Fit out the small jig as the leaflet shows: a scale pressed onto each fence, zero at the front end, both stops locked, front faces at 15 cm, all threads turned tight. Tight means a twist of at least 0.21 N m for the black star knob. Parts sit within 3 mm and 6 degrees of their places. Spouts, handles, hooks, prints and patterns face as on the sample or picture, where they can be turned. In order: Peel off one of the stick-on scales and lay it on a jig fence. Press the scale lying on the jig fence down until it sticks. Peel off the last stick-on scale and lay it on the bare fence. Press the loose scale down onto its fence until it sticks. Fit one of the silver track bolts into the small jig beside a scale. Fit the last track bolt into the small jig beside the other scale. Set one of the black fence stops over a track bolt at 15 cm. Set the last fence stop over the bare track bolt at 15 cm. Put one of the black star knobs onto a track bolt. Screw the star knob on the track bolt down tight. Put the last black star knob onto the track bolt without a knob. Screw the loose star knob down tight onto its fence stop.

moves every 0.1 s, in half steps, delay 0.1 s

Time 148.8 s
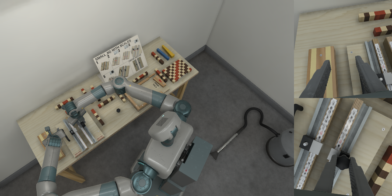C562 R385855380500600501572500569027e460784422 L344839358459577550577499564056e394764245

R504498500500656500500
R504498500500654500500e498512494 Le498502504
R504498500500654500500
R504498500500648500500
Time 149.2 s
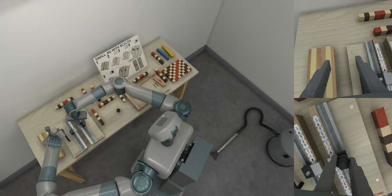C562 R385855380500600501600500496027e460784422 L344839358459577550577499564056e394764245

R504498500500610500500
R504498500500568500500
hold
hold
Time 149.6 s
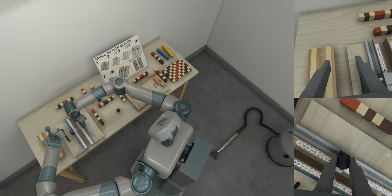C562 R385855380501600501587500451027e460785422 L344839357459577550577499564056e394764245

hold
hold
hold
R504498500500500500514
hold
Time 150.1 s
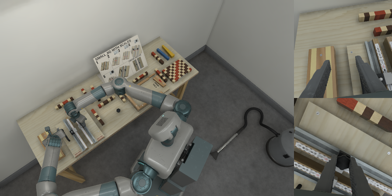C562 R385855380501600501586500449032e460785422 L344839357459577550577499564056e394764245

hold
hold
R502498502500492500500
R502498502500454500500
R502498502498412500500
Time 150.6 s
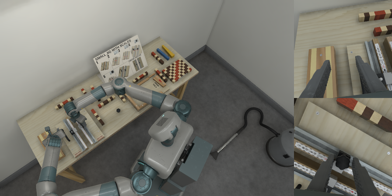C562 R385855380501600501587500451041e460785421 L344839357459577550577499564056e394764245

R504498500498374500500
R504498500498356500500
R504498500500348502500
R502498500500346502500
